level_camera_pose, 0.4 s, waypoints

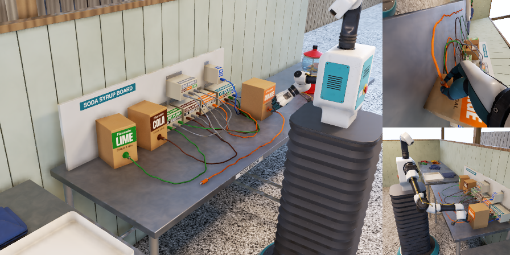R 487 992 2252, -50 77 40, -62 0 -78, 3, tips 15 35 124, 16 60 125, 7 45 63, -10 43 56, -22 42 51. Base. Camera 1053, 0 44 90, 100 -1 0
R622748813450577540438500422003t500500500i500500500m500500500r500500500l500500500 B500500500

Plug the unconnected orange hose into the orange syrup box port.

R621748814449577538440500420000t501527488i505473487l501499500
